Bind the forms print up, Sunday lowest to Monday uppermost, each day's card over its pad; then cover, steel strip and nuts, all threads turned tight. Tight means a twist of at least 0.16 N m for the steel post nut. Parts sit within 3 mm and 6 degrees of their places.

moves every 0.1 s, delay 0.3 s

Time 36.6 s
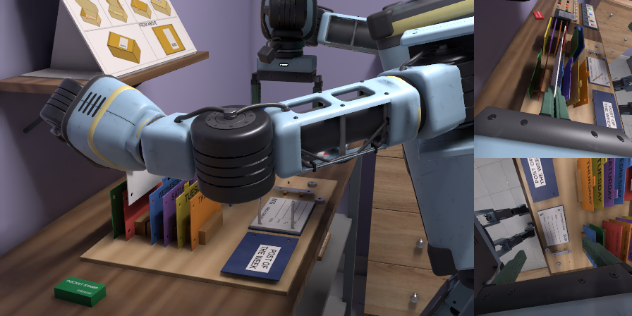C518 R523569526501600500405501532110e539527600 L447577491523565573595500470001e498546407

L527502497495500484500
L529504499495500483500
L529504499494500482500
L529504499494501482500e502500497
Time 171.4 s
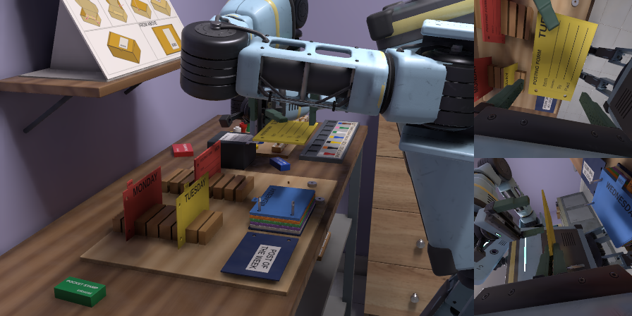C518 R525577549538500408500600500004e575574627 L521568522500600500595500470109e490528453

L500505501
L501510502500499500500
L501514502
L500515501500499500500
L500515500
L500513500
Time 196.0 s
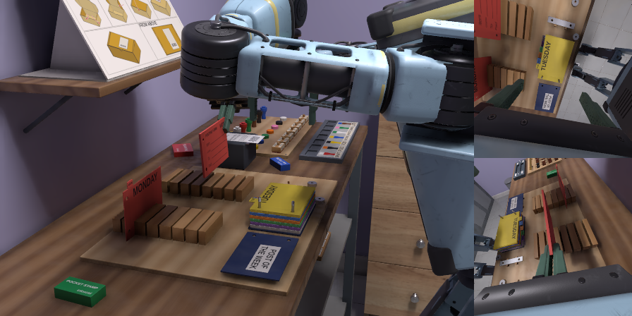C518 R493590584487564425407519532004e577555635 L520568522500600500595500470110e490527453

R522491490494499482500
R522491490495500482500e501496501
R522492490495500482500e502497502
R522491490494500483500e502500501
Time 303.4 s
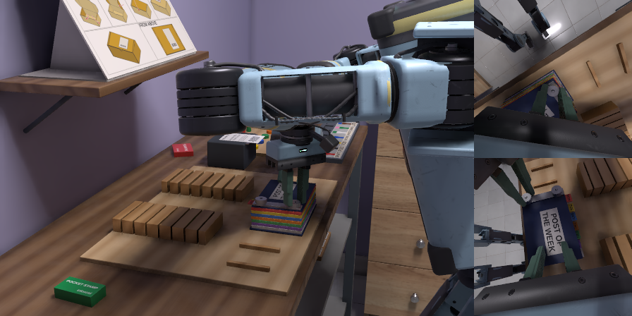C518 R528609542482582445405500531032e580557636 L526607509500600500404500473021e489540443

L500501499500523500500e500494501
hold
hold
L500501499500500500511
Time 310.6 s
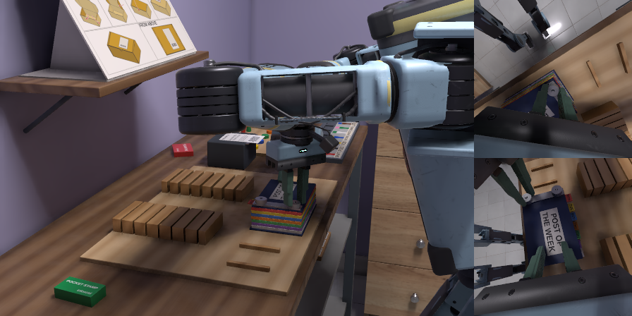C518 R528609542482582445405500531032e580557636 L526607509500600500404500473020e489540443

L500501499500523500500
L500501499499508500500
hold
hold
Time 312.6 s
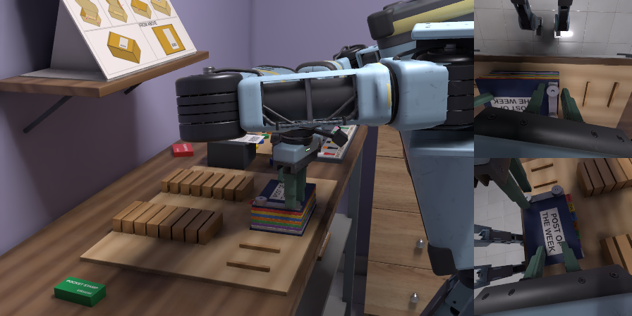C518 R528609542482582445405500531032e580557636 L526608509500600500470500405032e489544442

L500500500500445500500
L500501500500445500500
L499500501500446500500e500506500
L499500500500446500500
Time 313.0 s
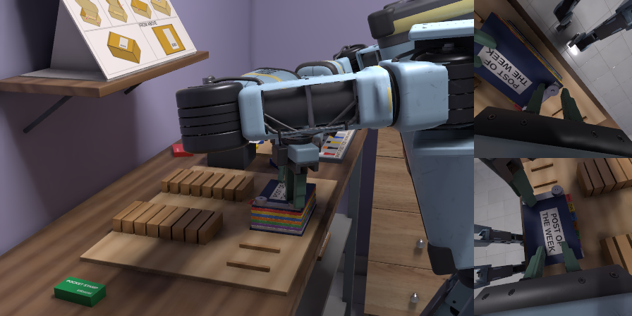C518 R528609542482582445405500531032e580557636 L526608509500600500559500419032e490547442

L500500500500446500500
L500500501500446499500
L500500501500446499500e502507499
L500500500500446500500
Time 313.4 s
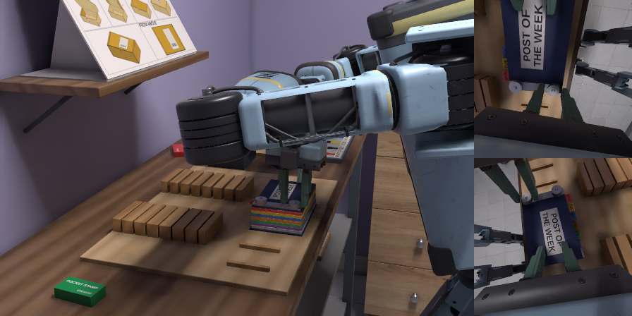C518 R528609542482582445405500531032e580557636 L526608509499600500598501478032e490551441

L500500500499446500500
L500501500500445500500
L499500500500445500500e502508499
L500500500500446499500
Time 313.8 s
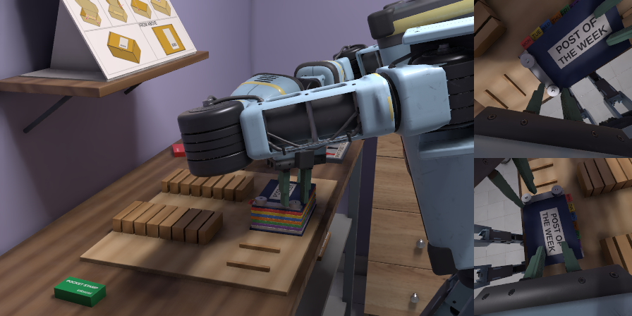C518 R528609542482582445405500531032e580557636 L526608509500600500582500557032e491555441

L500500500500446500500
L500500500500446500500
L500500501500447500500e502509500
L500501501500452500500
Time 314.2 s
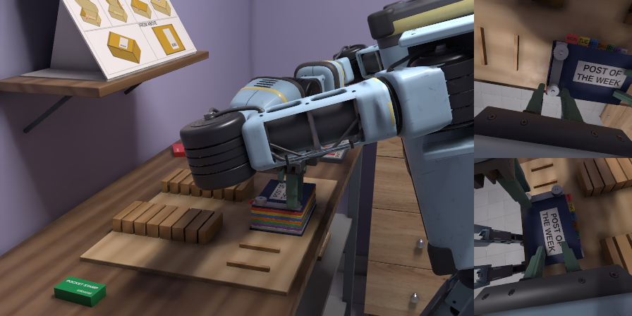C518 R528609542482582445405500531032e580557636 L526608509500600500514500599032e492559441

L500500500500460500500
L500500500500476500500
hold
hold
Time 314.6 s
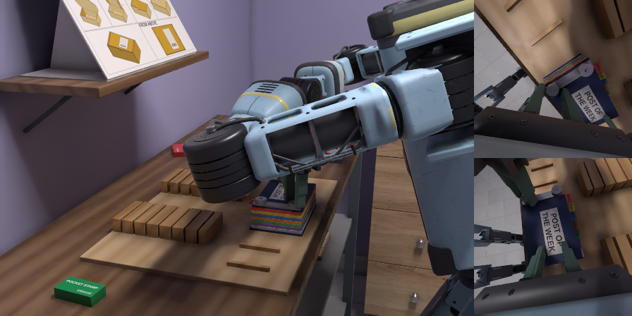C518 R528609542482582445405500531032e580557636 L526608509500600500445500584032e494564441

L500500500500500500480
hold
hold
L499500500
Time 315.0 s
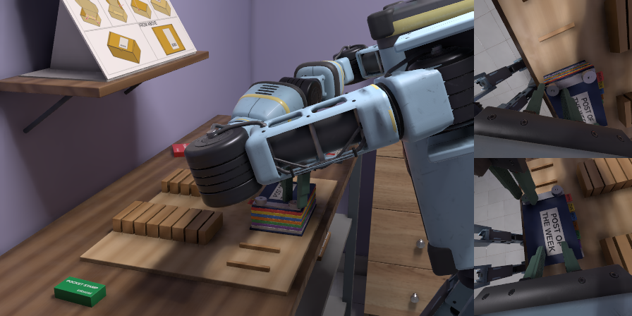C518 R528609542482582445405500531032e580557636 L526608509500600500439500579025e494564441

L499500500500504500500
L499500500500523500500
L499500500500544500500
L500500500500553500500e496486500
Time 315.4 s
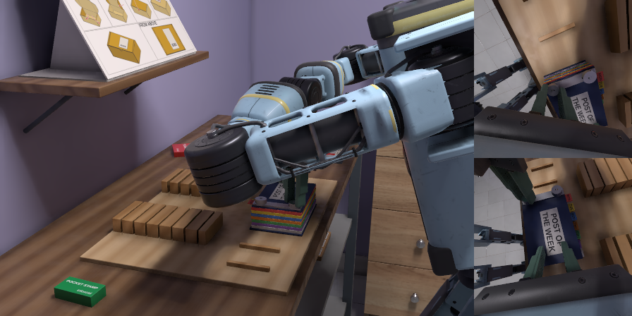C518 R528609542482582445405500531032e580557636 L526608509500600500445500583021e494564441

L500500500500554500500
L500500500500554500500
L500500500500555500500
L500500500500555500500
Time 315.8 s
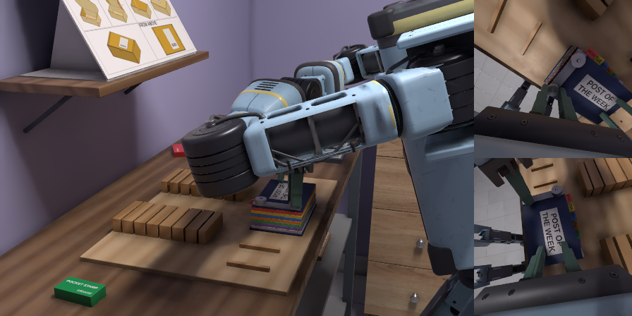C518 R528609542482582445405500531032e580557636 L526608509500600500510500600020e492559441

L500500500500555500490e497488501
L500500500500555500500
L500500500500555500500
L500500500501555500500
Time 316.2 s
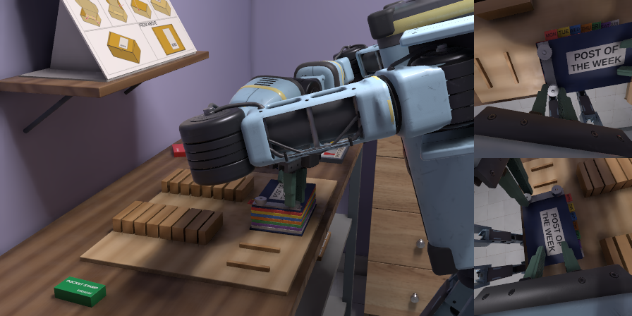C518 R528609542482582445405500531032e580557636 L526608509500600500580500560020e491555441

L500500500501555500500
L500500500500555500500e498489501
L500500500500555500500
L500501500500555500500
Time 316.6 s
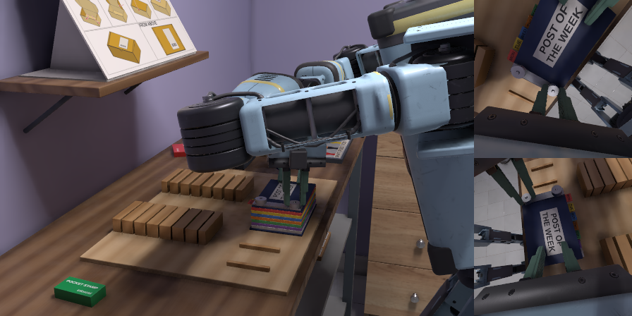C518 R528609542482582445405500531032e580557636 L526608509500600500598500482020e490551441

L500501500500555500500
L500501500500555500500
L500501500500555500500e498490501
L500501500500554500500
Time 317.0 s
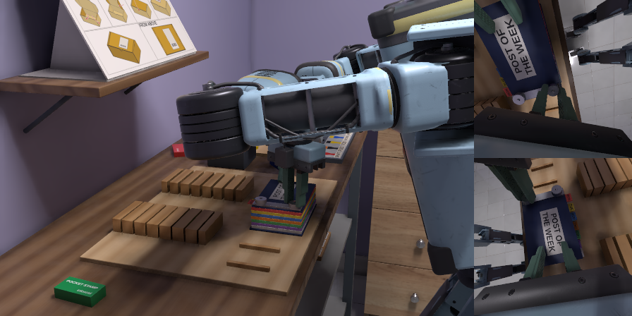C518 R528609542482582445405500531032e580557636 L526608509500600500544500410020e490547442

L500501500500554500500
L500501500501555500500
L500501500501556500500
L499500500500556500490
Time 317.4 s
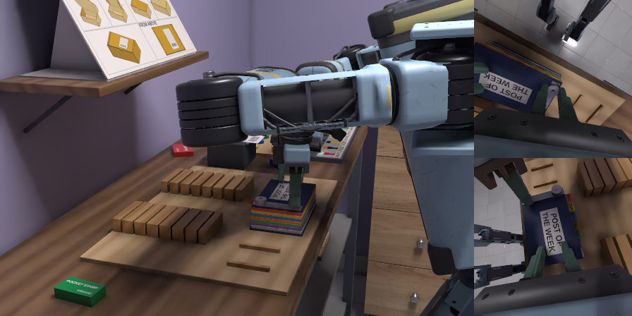C518 R528609542482582445405500531032e580557636 L526608509500600500465500406021e489544443

L500500500500555500500e499490502
L500500500500551500500
L500500499500543500500
L500500500500527500500
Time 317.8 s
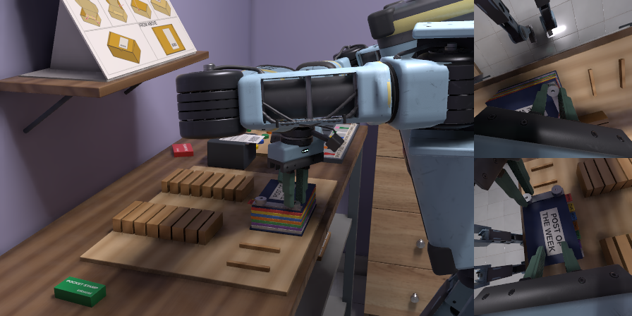C518 R528609542482582445405500531032e580557636 L526608509500600500412500453021e489541443

hold
hold
hold
L500500500500523499500
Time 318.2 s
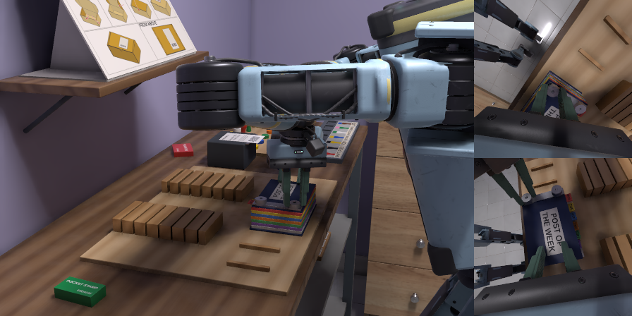C518 R528609542482582446405500531032e580557636 L526608509499600500400499491022e489539444

L500500500500541499500
L500500500500530500500
hold
hold
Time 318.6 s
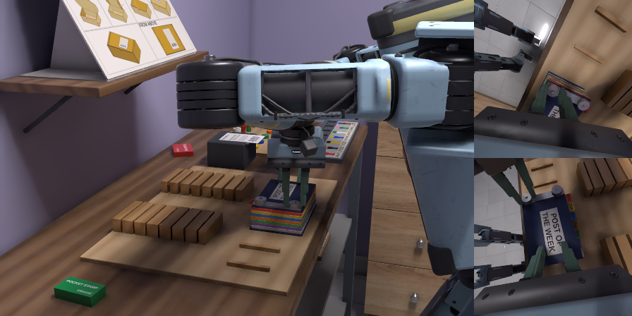C518 R528609542482582446405500531032e580557636 L526608509500600500402500522021e489538444

hold
L500500500500501500512
hold
hold
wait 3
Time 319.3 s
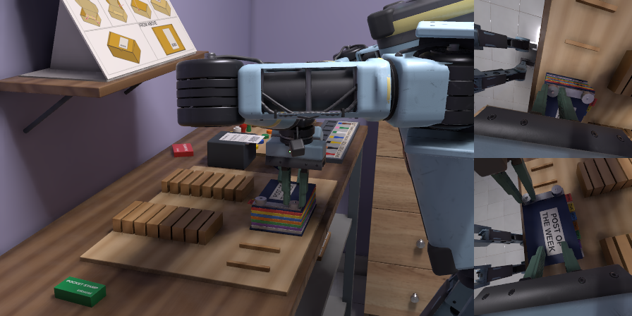C518 R528609542482582445405500531032e580557636 L526608509500600500405500530020e489538444

L500498501500498500504
L500494500500493500500
L496492501500487500500
L490493503500484500500
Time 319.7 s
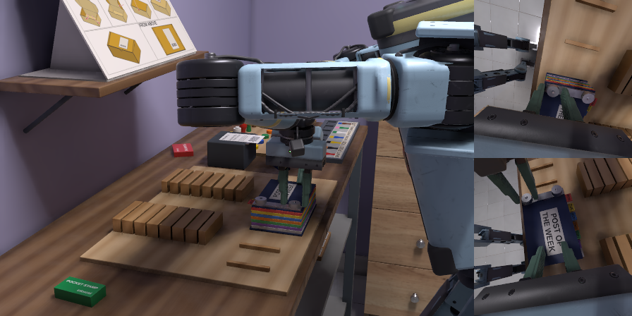C518 R528609542482582446405500531032e580557636 L526608509500600500405500530036e489538444

L483495505500482500500
L477498507500481500500e500496496
L474500508500482500500
L473500509500482500500
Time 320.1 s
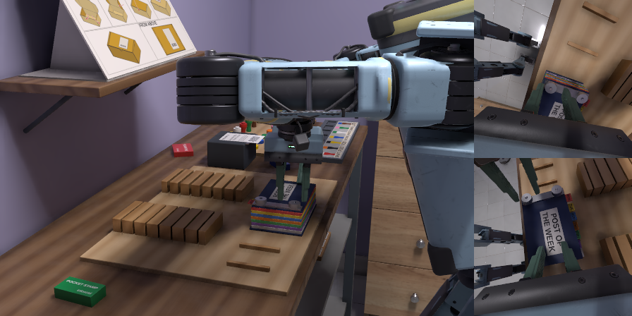C518 R528609542482582446405500531032e580557636 L523605510500600500401500511036e489537443

L477502507500482500500
L486505504500482500500
L493507502500483500500
L497508501500484501500
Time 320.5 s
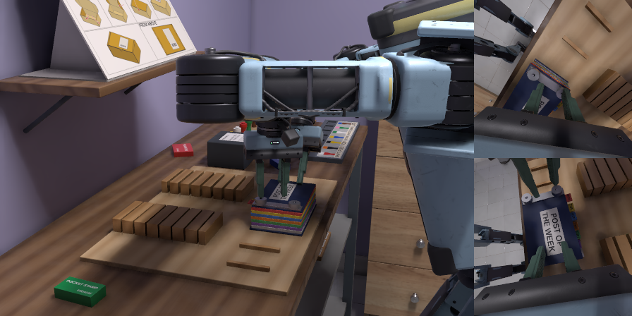C518 R528609542482582445405500531032e580557636 L512604514500600500402500482036e489537442

L500507501500488501500
L501503500500493500500
L500501500500485500500
L500500500500466500500e500500499
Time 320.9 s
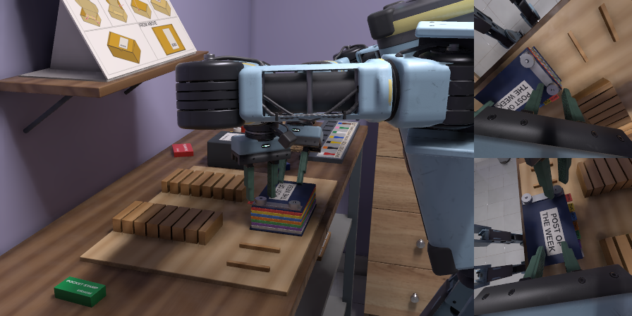C518 R528609542482582446405500531032e580557636 L509607514500600500409500458036e489539442

L500500500500451500500
L499500500500446500500
L500500500500446500500e500503499
L500500501500446500500
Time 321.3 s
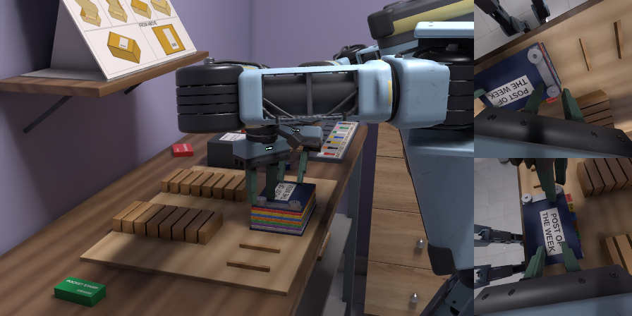C518 R528609542482582446405500531032e580557636 L510608514500600500431500428036e489540442

L500500501500446500500
L500500500500446500500e500503500
L500500500499446500500
L500500500499445500500
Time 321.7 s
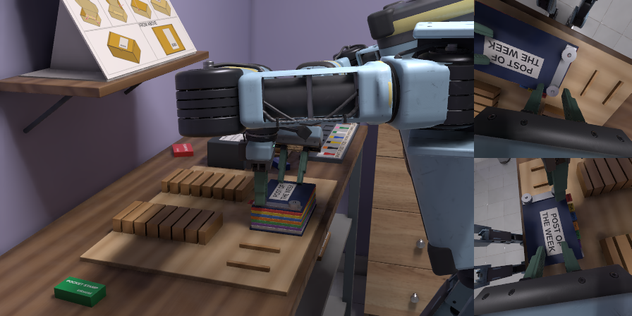C518 R528609542482582445405500531032e580557636 L510608515500600500507500400036e489542441

L500500500500445500500
L500500500500446500500e500503497
L499500500500446500500
L499500501500446500500
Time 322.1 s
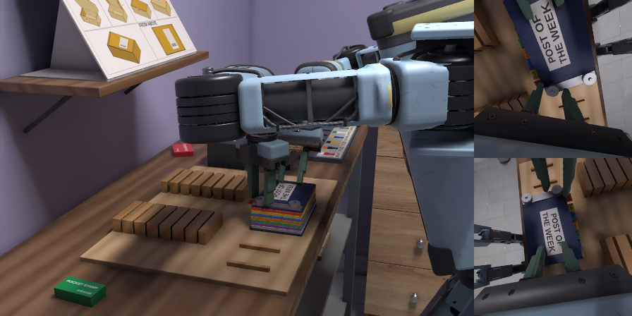C518 R528609542482582445405500531032e580557636 L510608515500600500578500438036e489544441

L500501500500446500500e501505500
L500501500500446500500
L500500500500446500500
L500500500500445500500e500505500
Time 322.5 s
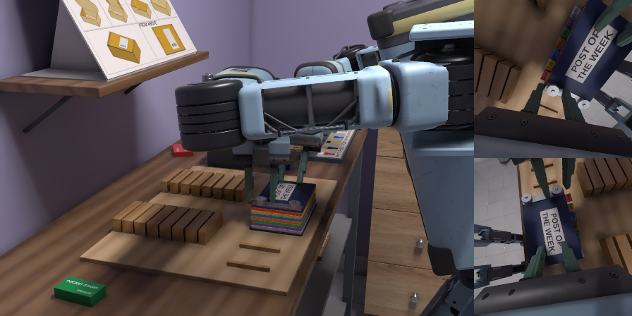C518 R528609542482582446405500531032e580557636 L509608515500600500599500515036e490546441

L500500500500451500500
L500500500500463500500
L500500500500477500500
L499500500500490500500
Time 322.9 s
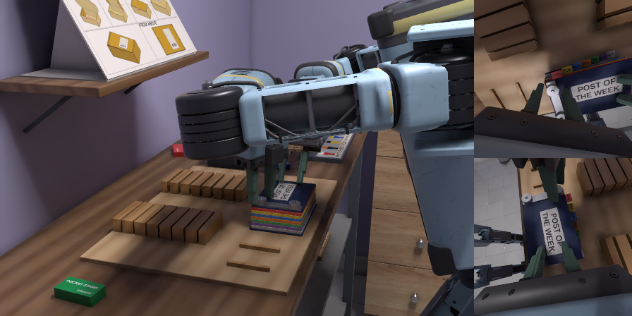C518 R528609542482582445405500531032e580558636 L510608514499600500557500582036e490548441

hold
hold
L500500500500500499476
hold
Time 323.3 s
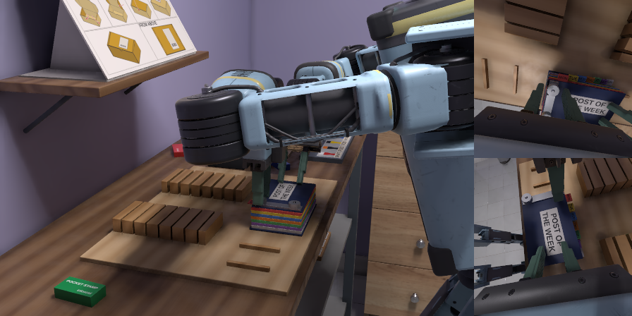C518 R528609542482582446405500531032e580558636 L509608514499600500530500595036e490549441

hold
hold
hold
hold
